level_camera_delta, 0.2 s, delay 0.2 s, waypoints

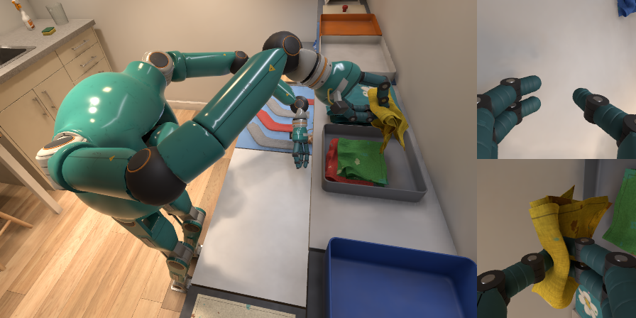R 263 330 451, 86 51 -4, -51 86 11, 0, tips 0 -7 142, 12 6 144, -12 6 144. L 191 788 729, -2 74 -68, -51 -59 -63, 31, tips 0 25 145, 12 -23 147, -12 -23 146. Base. Camera 877, -5 71 70, 100 7 0

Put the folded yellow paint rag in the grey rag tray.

R540522491499500499500t500520487i500483491m500483491 L500501500500500500501t500500500i500499500m500500500 B500500500
